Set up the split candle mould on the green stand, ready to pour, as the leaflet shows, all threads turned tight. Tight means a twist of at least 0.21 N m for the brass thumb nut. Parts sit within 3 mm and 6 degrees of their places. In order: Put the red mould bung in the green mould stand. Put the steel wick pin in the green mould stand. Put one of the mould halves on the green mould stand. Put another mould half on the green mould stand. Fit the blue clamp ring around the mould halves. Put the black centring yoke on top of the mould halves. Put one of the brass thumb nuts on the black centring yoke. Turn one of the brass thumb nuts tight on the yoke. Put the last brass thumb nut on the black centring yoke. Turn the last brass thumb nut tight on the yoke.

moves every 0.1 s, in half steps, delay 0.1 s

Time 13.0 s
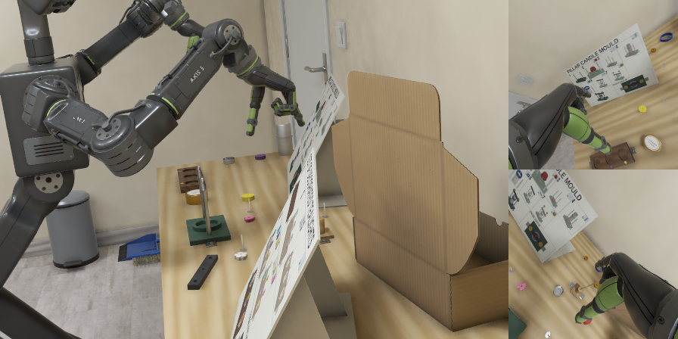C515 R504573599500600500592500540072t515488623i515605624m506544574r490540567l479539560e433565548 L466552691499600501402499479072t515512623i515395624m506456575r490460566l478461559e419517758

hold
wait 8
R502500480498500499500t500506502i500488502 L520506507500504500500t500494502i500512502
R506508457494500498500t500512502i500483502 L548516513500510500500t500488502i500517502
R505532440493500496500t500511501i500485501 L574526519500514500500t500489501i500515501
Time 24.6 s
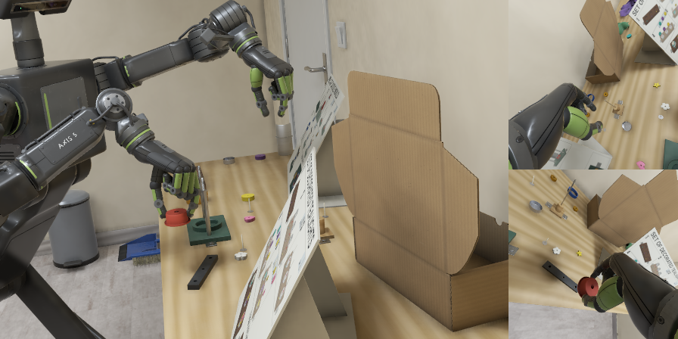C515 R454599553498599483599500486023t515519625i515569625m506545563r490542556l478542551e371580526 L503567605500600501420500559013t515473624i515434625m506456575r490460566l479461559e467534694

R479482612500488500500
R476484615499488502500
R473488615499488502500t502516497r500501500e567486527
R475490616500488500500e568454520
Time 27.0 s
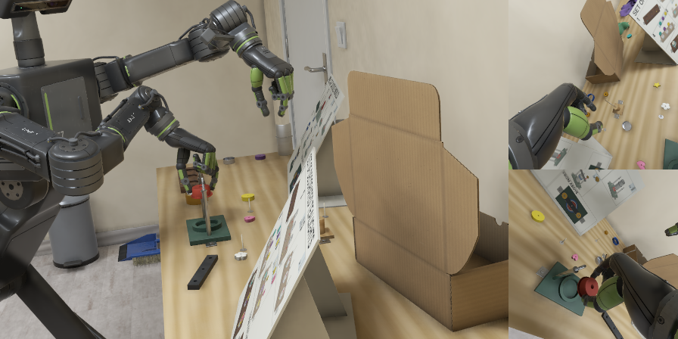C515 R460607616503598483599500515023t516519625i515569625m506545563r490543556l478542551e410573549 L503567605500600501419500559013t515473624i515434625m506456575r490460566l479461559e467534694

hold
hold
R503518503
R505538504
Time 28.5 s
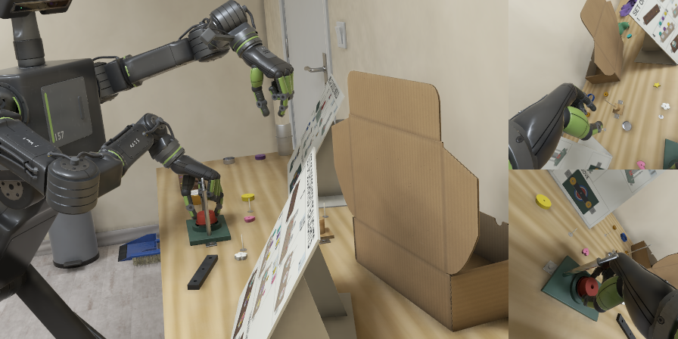C515 R460622616503598483599500514023t516519625i515569625m506545563r490543556l478542551e407582549 L503567605500600501420500559013t515473624i515434625m506456575r490460566l479461559e467534694

hold
hold
R498500499
R498504499
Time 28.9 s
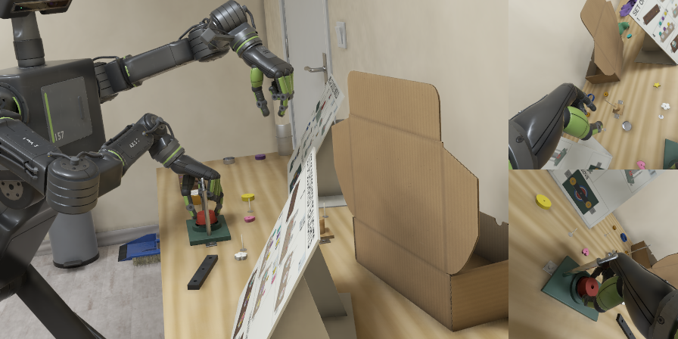C515 R461622616503598483599500515023t515519625i515569625m506545563r490543556l478542551e407582549 L503567605500600501420500559013t515473624i515434625m506456575r490460566l479461559e467534694

R500508500e501498498
R499508502
R499508502
R497508500
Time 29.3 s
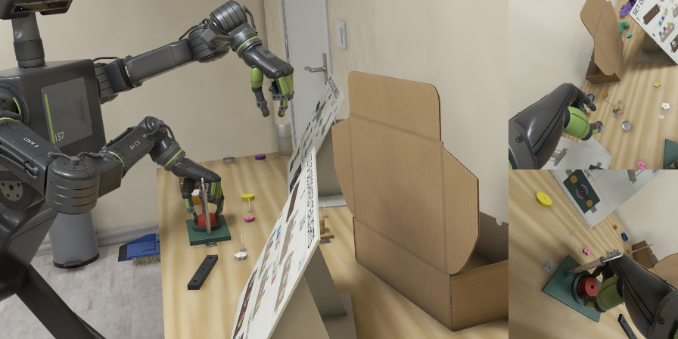C515 R461624616503598483599500515023t515519625i515569625m506545563r490543556l478542551e407582549 L503567605500600501420500559013t515473624i515434625m506456575r490460566l479461559e467534694

R498508499
R498506499
R498498499
hold
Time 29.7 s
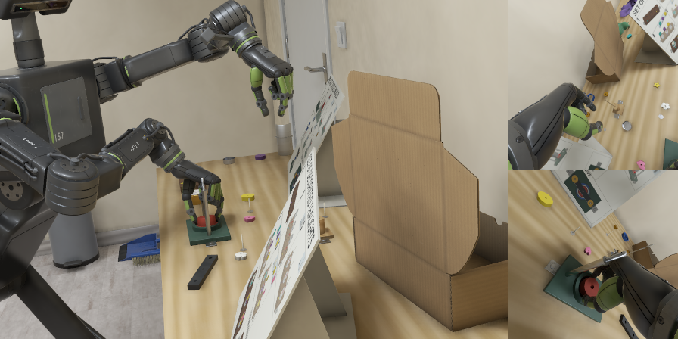C515 R461625616503598483599499515023t515519625i515568625m506545563r490543556l478542551e407582549 L503567605500600501420500559013t515473624i515434625m506456575r490460566l479461559e467534694

hold
hold
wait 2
Rt501512498i501490498
Rt500503500i500497500
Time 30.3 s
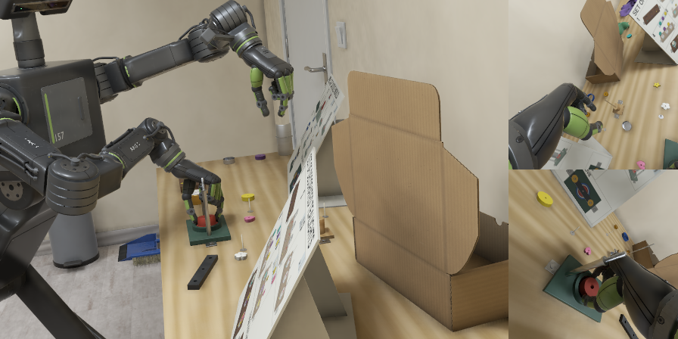C515 R461625616503598483599500515023t515519625i516568625m506545563r490543556l478542551e407582549 L503567605500600501420500559013t515473624i515434625m506456575r490460566l479461559e467534694

Rt500499500i500501500
Rt500497500i500503500
Rt499495500i500506500m500500501
Rt499493500i500510500m500499505r500500503l500499501
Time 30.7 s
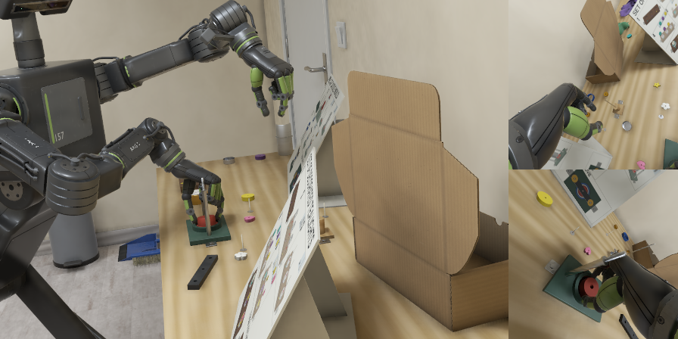C515 R461625616503598483599500514026t516517625i515570626m506545563r490543556l478542551e407582549 L503567605500600501420500559013t515473624i515434625m506456575r490460566l479461559e467534694

Rt500497500i500511500m500500506r500498506l501498505
Rt500501499i500509499m500500506r500499504l500498504
R499494502i500501500m500500505r500498506l500500504
R497476500t500502500i500498500m500499505r500498504l500499504
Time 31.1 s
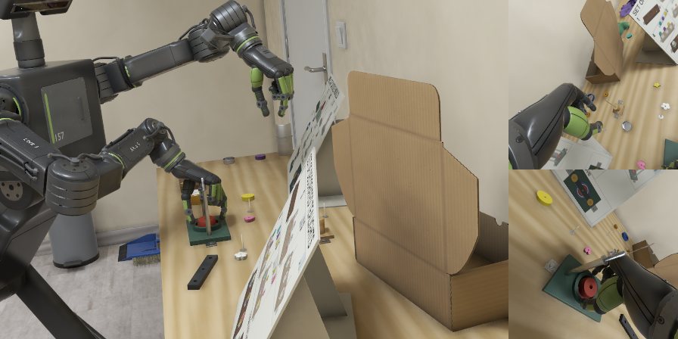C515 R461625616503598483599500514036t515512625i515582625m506545569r490542561l478540555e407582549 L503567605500600501420500559013t515473624i515434625m506456575r490460566l479461559e467534694

R497456500i500497500m500499504l501499504
R499440502r500500502
R499434502
R499442502
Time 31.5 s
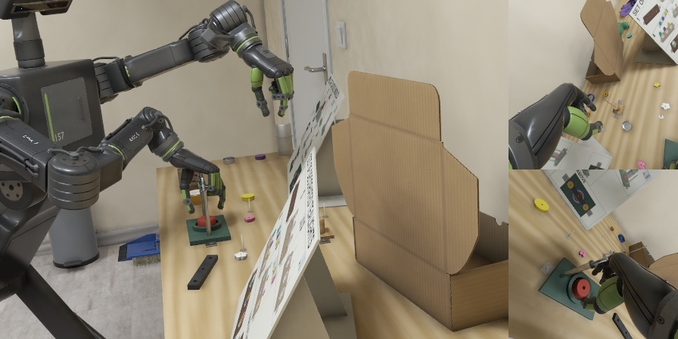C515 R461617616503598483599500514032t515514625i515580625m506544574r490540565l479539559e408578549 L503567605500600501420500559013t515473624i515434625m506456575r490460566l479461559e467534694

R499456502
R497476500
hold
hold
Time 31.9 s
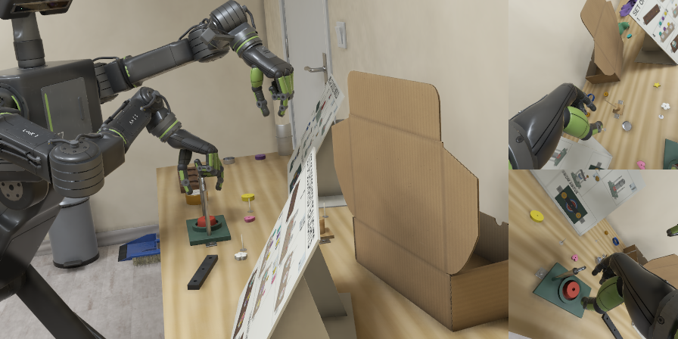C515 R461607616503598483599500515032t515514625i515579625m506544574r490540566l479539559e410574549 L503567605500600501419500559013t515473624i515434625m506456575r490460566l479461559e467534694

R498494499t500498500i500501500 L500500500
R501474493t500494500i500506500 L515514495493500505500
R503448481500502500500e499468486 L532530488486500509500
R505426461500504500500e493454478 L551550481480500514500
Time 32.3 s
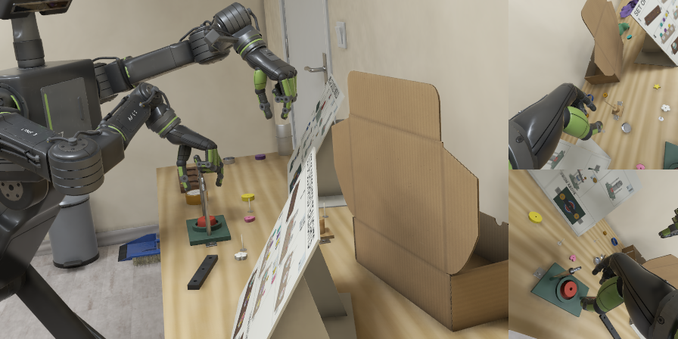C515 R461604615503598483599500514037t515511625i515583625m506544574r490540566l479539559e410573549 L506570604497600497419500559013t515473624i515434625m506456575r490460566l479461559e467535693

R506414442499504502500e482448466 L564562476477500517500
R505416422500504500500 L562562478477500517500
R503424406500506500500 L555556479478500513500
R501438397 L541542483482500508500
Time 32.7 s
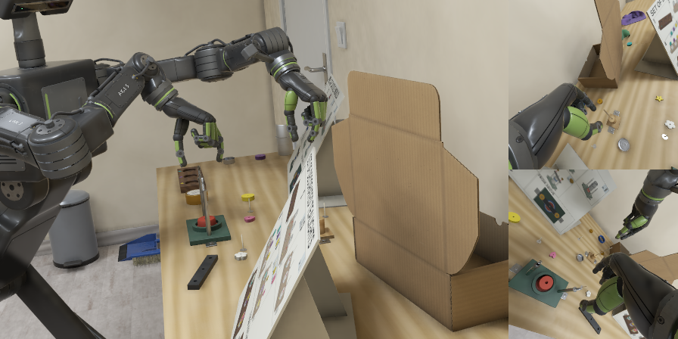C515 R463586600503598482599499511041t515509625i515585625m506544574r490540566l479539559e406562542 L519583599485597481420499560013t515473624i515434625m506456575r490460566l479460559e469547689

R500448394500504500500 L528528490486500507500
R499460401500504500500 L512512495
R502470413500504500500
R502478435500504500500
